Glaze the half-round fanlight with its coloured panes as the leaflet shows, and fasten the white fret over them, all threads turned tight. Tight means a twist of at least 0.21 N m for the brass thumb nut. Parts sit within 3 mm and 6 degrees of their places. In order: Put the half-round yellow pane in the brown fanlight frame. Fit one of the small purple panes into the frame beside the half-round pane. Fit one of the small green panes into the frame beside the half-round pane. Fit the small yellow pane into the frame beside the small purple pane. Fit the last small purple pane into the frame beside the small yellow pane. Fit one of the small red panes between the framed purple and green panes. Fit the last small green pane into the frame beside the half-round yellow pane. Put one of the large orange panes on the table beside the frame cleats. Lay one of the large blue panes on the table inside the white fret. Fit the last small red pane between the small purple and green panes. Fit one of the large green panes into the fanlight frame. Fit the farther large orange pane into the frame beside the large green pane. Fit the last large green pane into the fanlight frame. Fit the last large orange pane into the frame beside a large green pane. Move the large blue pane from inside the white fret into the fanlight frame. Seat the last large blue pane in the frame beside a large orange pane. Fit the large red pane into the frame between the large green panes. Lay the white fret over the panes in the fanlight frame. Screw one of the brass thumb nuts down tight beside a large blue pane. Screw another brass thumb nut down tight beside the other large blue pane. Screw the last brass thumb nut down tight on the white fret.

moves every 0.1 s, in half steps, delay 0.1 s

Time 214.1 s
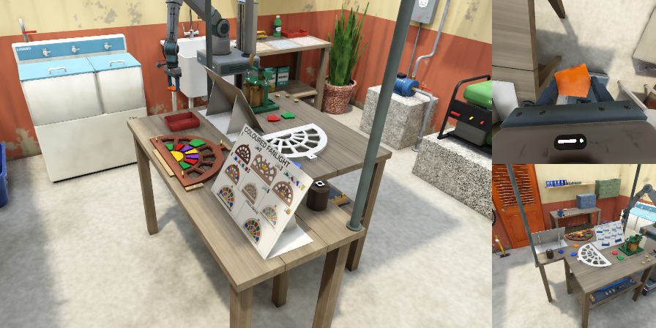C532 R395691769500600500431500572066e401556812

B576500499
B574500499
B570500499
B567500500
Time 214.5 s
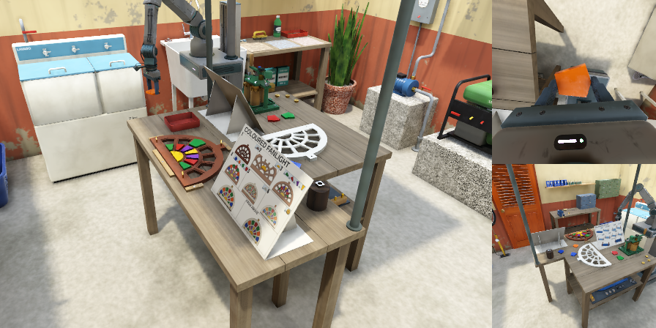C532 R372691756500600500431500572066e381556801

B562500500
B557500500
B550500499
B543500499
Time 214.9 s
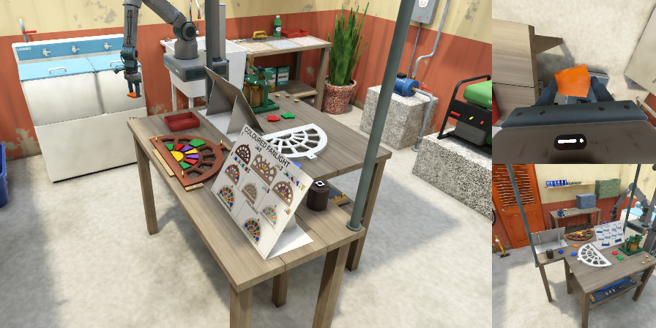C532 R349691743500600500431500572066e359556788

B534500500
B525500500
B516500500
B508500500
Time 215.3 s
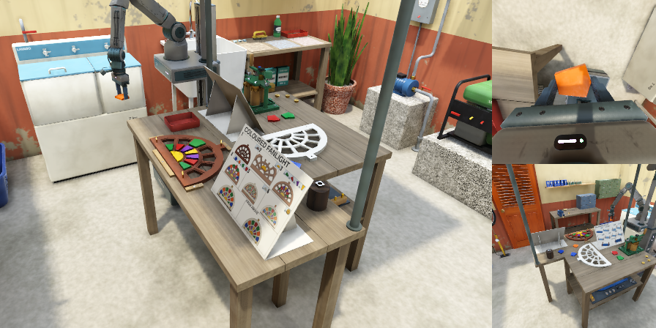C532 R335691736500600500431500572066e344556780

B506500507
B512500519
R502500499 B522501535
B532501550
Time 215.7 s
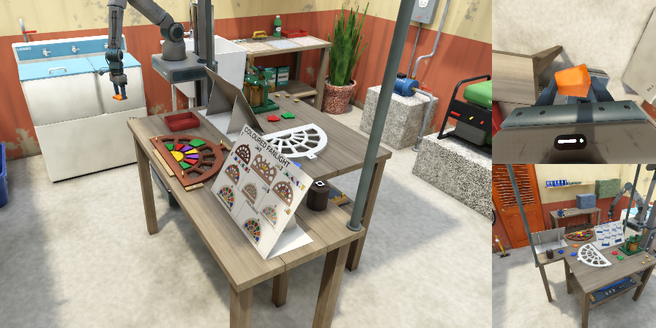C532 R335690732500600500429500570066e343556775

B540502561
B546503569
R501500498 B549503576
B551504578
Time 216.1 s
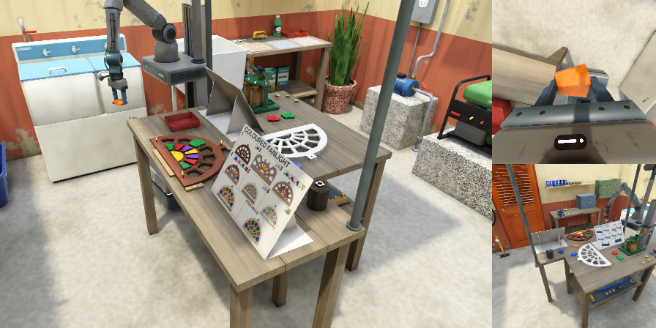C532 R341691711500600500418500557066e342556754

B551504578
B549504575
B545503566
B539502557
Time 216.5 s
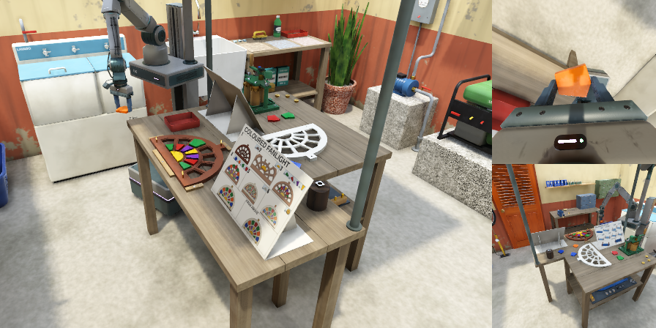C532 R354691688500600500407500538066e345556730

R499498502 B531502545
B521501532
B511501516
R497498503
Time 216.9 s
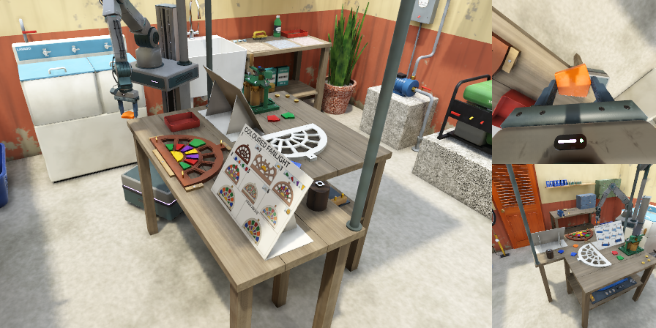C532 R363691676500600500403500526066e348556719

R496498501
hold
hold
R504500499 B500500500
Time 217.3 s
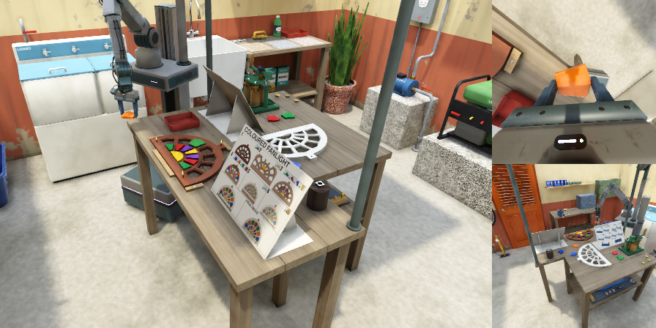C532 R362691676500600500403500526066e347556720

R519500492500506500500
R537500484500514500500
R561500473500524500500
R577500466500534500500
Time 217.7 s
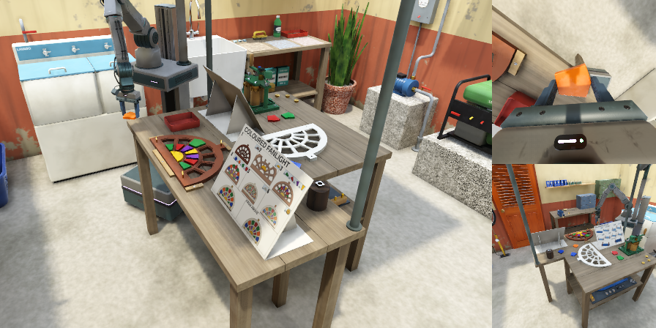C532 R367691674500600500405500532066e352558718

R587502463498544501500
R589502462498550499500
R589502462498554499500
R585500463499556498500
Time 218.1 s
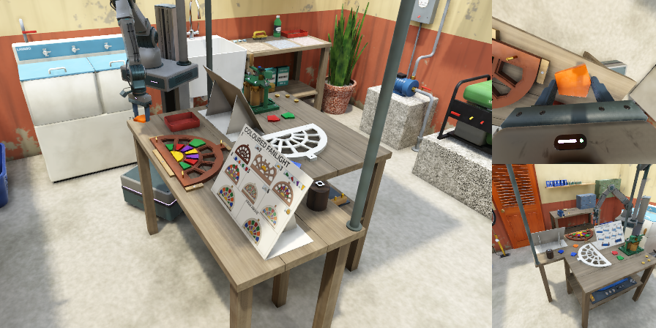C532 R382691668499600500417500556066e363560714

R585502463499558498500
R583500464499558498500
R584502466500558500500
R584500466500556500500
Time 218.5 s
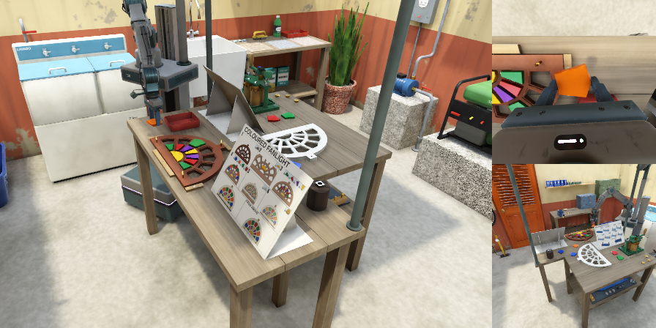C532 R401692659500600500451500587066e381567711

R585502463498556501500
R585504463498554499500e558540493
R583508464498550499500
R579514465499544498500
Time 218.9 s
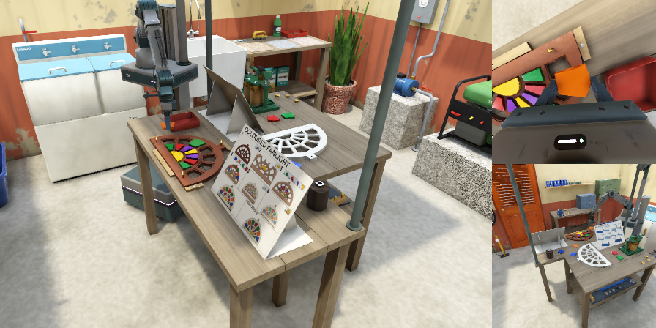C532 R416693653500600500484500599066e391572711

R570522470500536500500
R557530476500526500500
R537536484498516499500
R520534492498510499500
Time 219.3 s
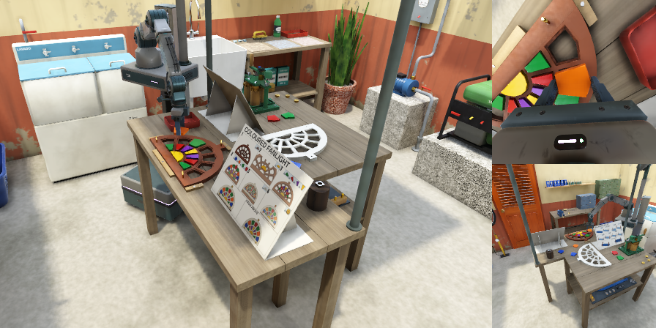C532 R432698646500600501512499599066e402586708

R507522496
hold
hold
hold
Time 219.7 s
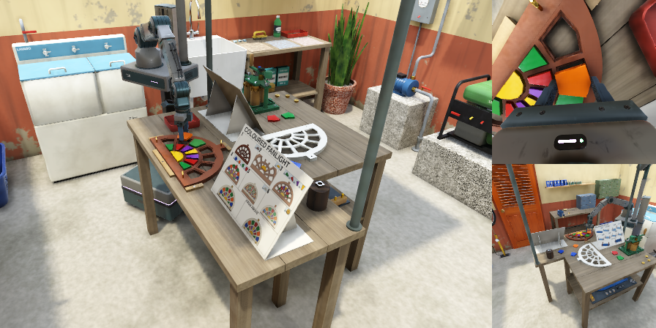C532 R433702645500600500515500599066e403589708

hold
R500500500
R498504501
R496508501
R496510501
R496510501502500499500
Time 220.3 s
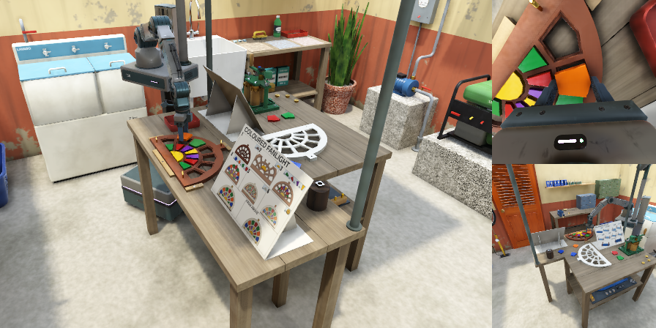C532 R433703645500600500515500599066e403589708

R496512501
R498512499
R499510498
R500510500
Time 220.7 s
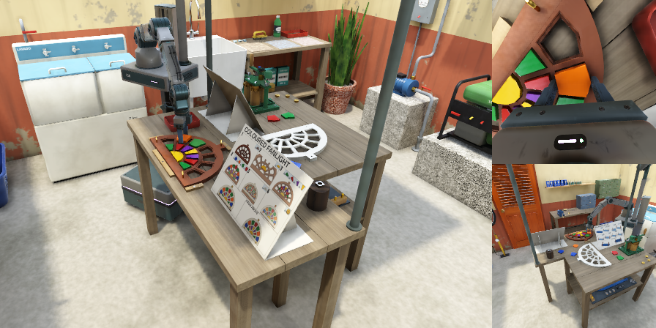C532 R433706645500600501515499599066e403591707

R498510501
R498508501
R500506500500500500510
R500504500500500500505
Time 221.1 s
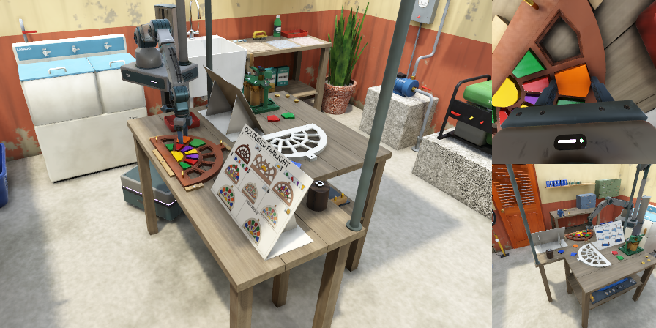C532 R433708645500600500515500599066e403593706

hold
hold
hold
hold
R497478503
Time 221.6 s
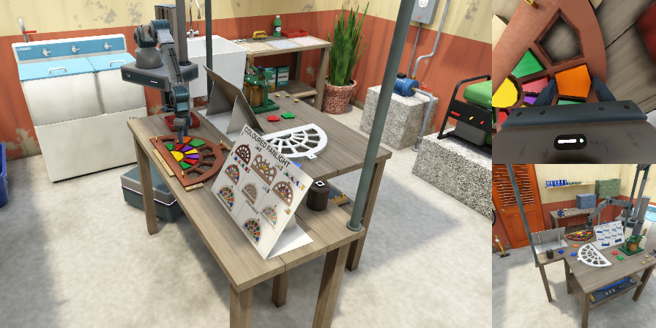C532 R433708645500600500515500599071e403593706

R494456506
R478434517498498501500
R458430534500494500518
R432436552500490500500
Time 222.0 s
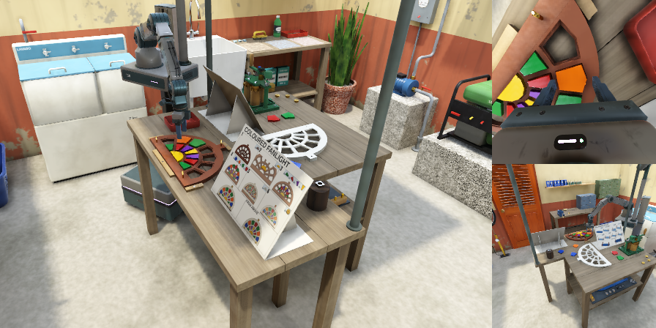C532 R429697648500600500513500599072e400581710

R414450566500488500500
R403466574501486502500
R402476576502484501500e438428530
R402482576502482501500e434436529
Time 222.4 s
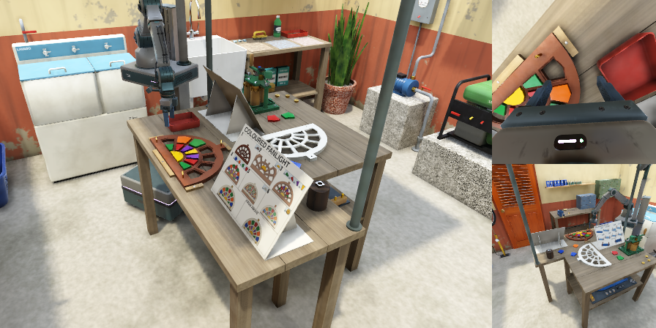C532 R413689661500600499505501600089e393567715

R402482576500482500500
R403482578500482500500
R403482578502482501500
R402482576502484501500
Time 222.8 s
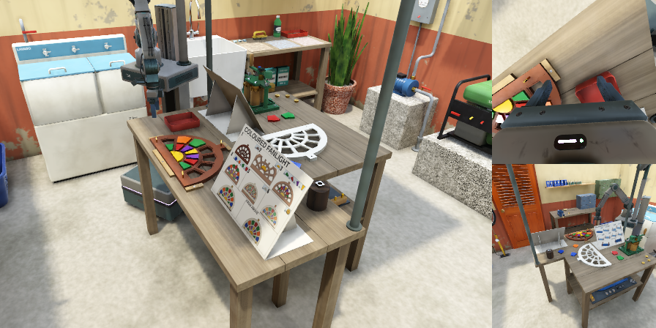C532 R391685678500600500490500600089e377551724

R403482574501486502500
R409484572500488500500
R418486565502488499500
R431488555502492499500
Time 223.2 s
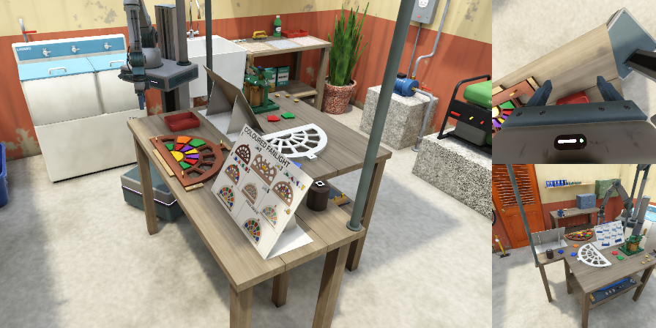C532 R372682693500600500481500598089e365544732

R445488544501494502500
R466492527
R486498510
hold
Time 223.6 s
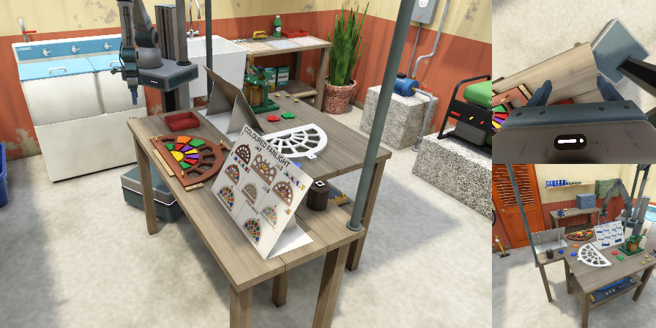C532 R365680699500600500478500598089e361541736

hold
B499500499
B495500492
B487500480
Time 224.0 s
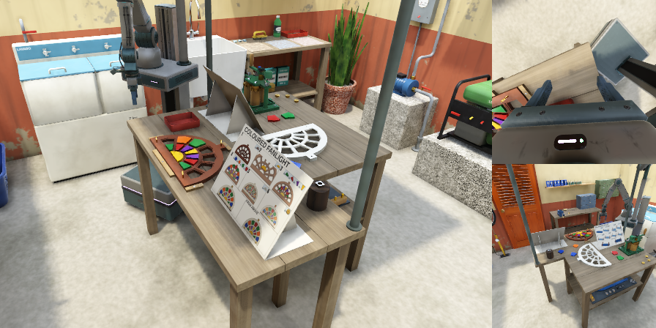C532 R364680699500600500479500598089e361541736

B477501463
R499498502 B467502449
B459502437
B453503431
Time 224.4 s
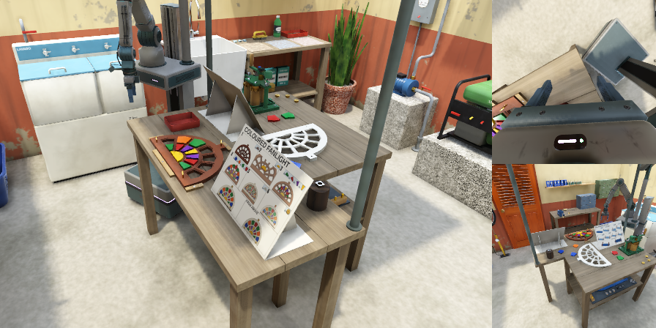C532 R357680711500600500492500600089e359541748

R501500502 B450503425
R498500501500502500500 B448504421
R498500501 B449504423
B452503426
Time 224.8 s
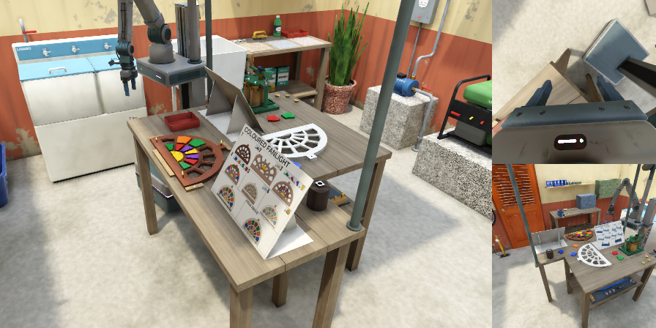C532 R350680734500600500515500599089e359541769

B457503436
B463502445
B471501458
R501500498 B481501473
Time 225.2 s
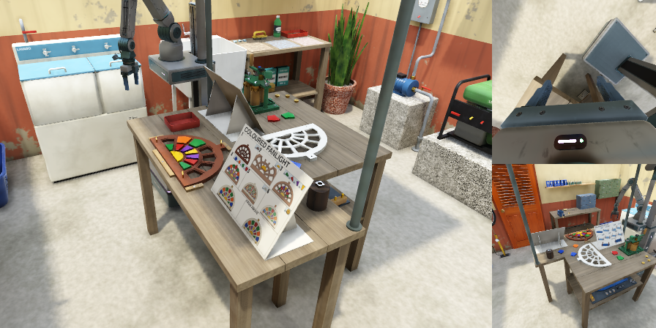C532 R348680751500600500530500595089e363541784

B491500487
R501500498500498500500 B495500497
B491500501
B482500500
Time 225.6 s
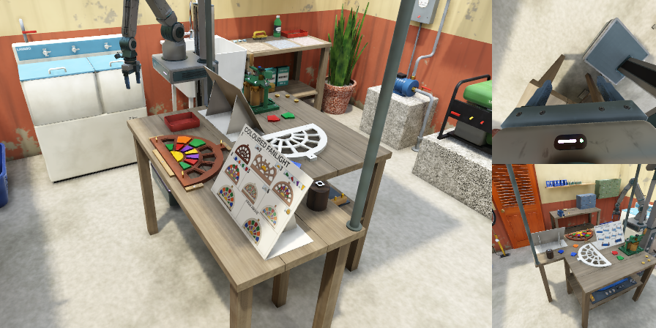C532 R349680753500600500532500595089e365541787

B473500500
R501500502 B465500500
B458500500
B451500500
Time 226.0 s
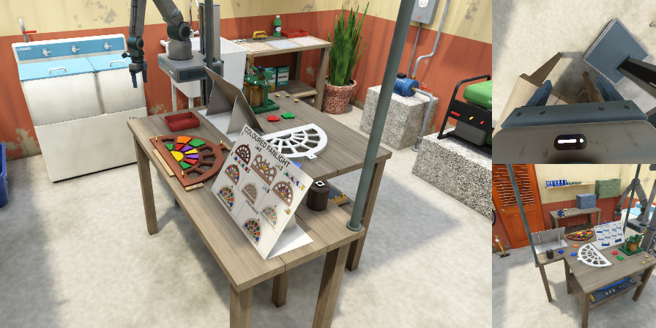C532 R361680760500600500532500595089e377541793

B444500500
B439500499
B434500499
B430500499
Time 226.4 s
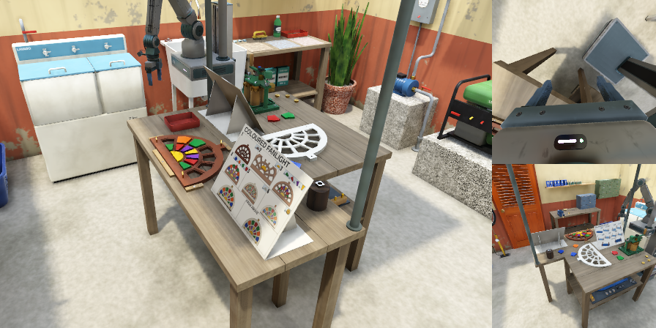C532 R382680772500600500532500595089e398541805

B427500499
B425501499
B424501499
B424500500
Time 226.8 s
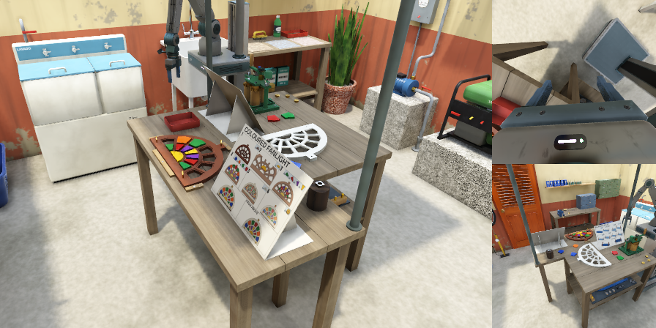C532 R404680785500600500532500595089e417541816

B424500501
B426500500
B428500499
B432500500
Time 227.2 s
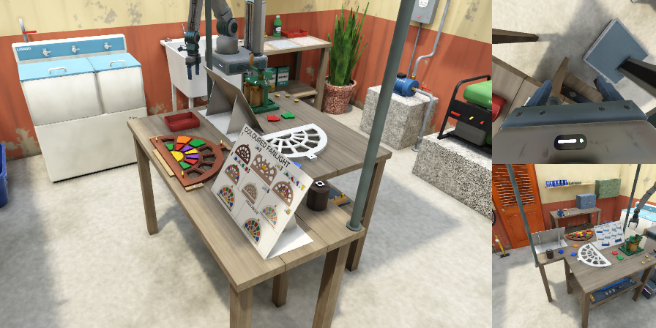C532 R434680802499600500532500595089e450541835

B436500499
B442500499
B447500499
B454500500
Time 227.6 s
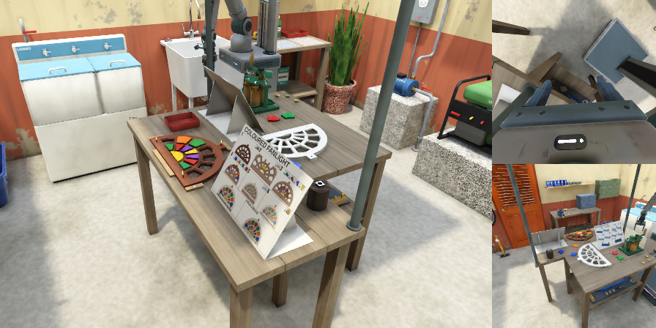C532 R453680813499600500532500595089e467541844

B461500500
B469500500
B476500499
B485500499
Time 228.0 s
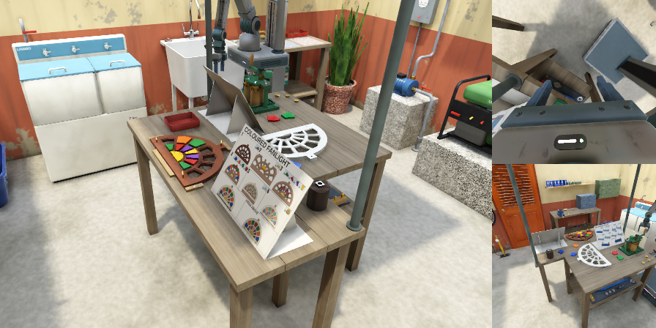C532 R467680821499600500532500595089e483541853

B493500499
hold
hold
hold
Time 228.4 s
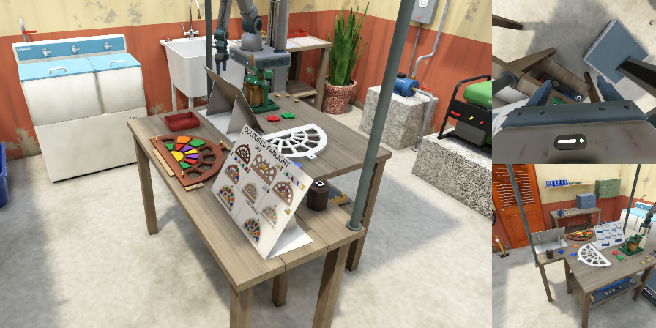C532 R469680821500600500532500595089e485541854

hold
R500478500 B500500500
R503452495
R508426479
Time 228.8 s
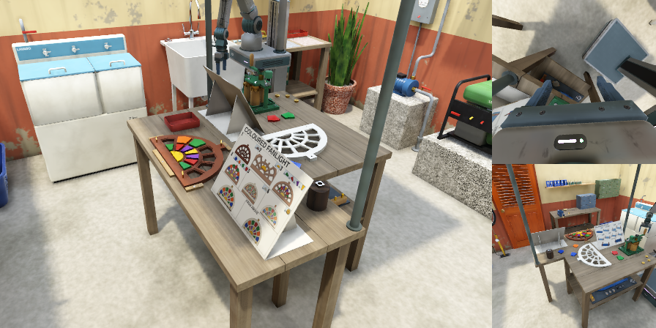C532 R469676821499600500533500595089e487538858

R518416457500498500500
R528428427500488500500
R536450405500476500500
R539476396502466499500
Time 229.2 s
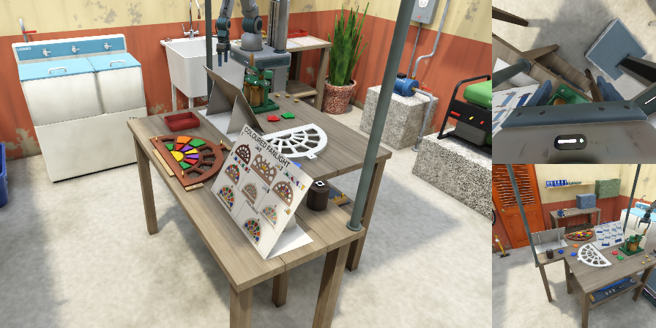C532 R474662808499600500525500597089e493535861

R537490395500460500500
R536498401500454500500
R535500403500452500500
R538500407500450500500
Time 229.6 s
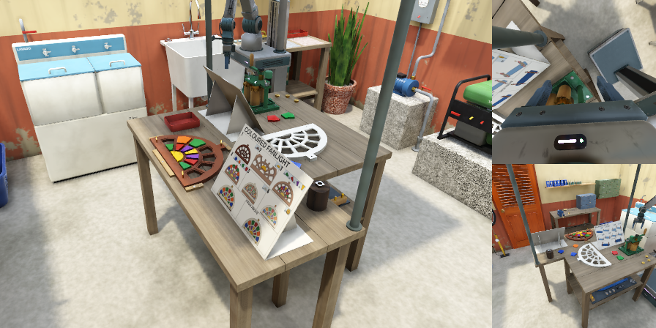C532 R481661787499600500494500600089e493541850

R539500410500448500500
R545500415499446498500
R548500418499446498500
R552500423498446501500e497538455
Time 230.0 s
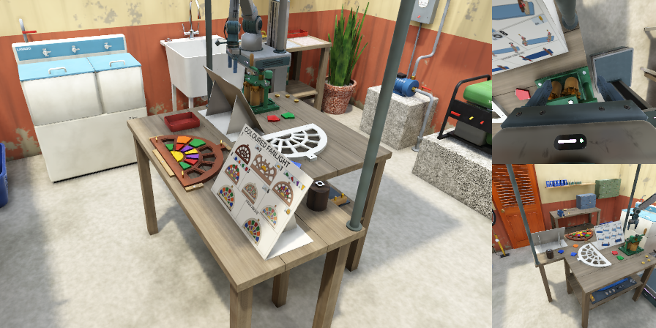C532 R490661769500600501458500591089e492548840

R557500428498444501500
R562500435500444500500
R565500438500444500500
R570500443500444500500
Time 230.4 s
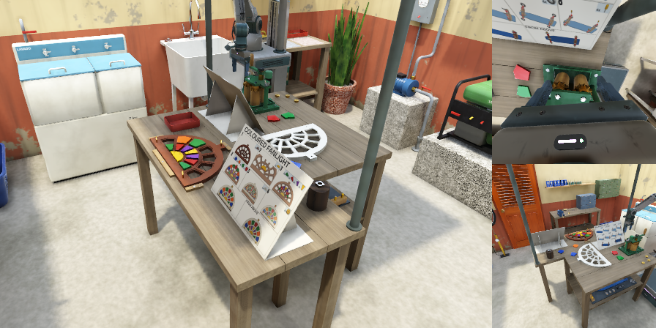C532 R502661755500600500426500567089e493556831

R575500450500444500500
R578500455500444500500
R581500458500446500500
R587500463500446500500
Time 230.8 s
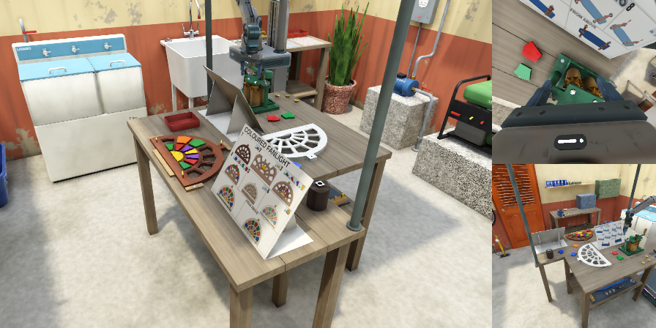C532 R516661747500600500407500538089e497562825

R589500469498446501500
R592500472498448501500
R595500475500450500500
R599500474500450500500
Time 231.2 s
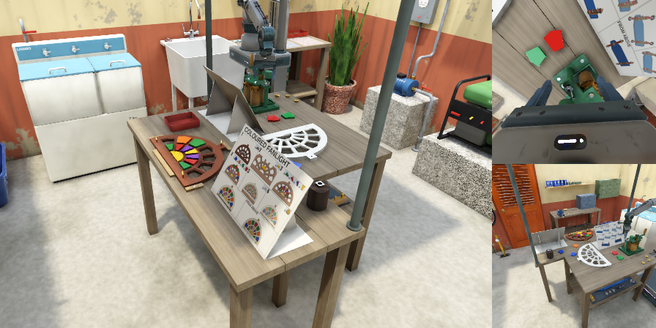C532 R534661740500600500400500501089e504569818

R601504473500452500500
R603514475500456500500
R599534476500460500500
R587564477500470500500
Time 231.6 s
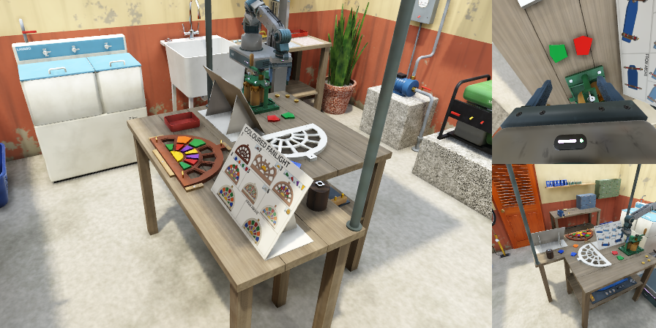C532 R557664734499600500406500465089e520582811

R569592481499480498500
R543612489
R519616494
R503608497498500501500
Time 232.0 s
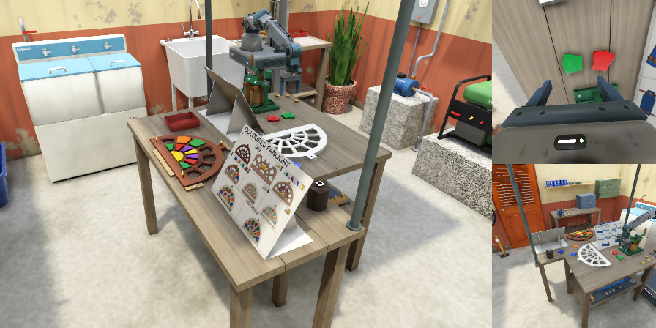C532 R567685732500600501410500457089e529599806

R499594498e503562489
R500576500
R498558501
R500532500
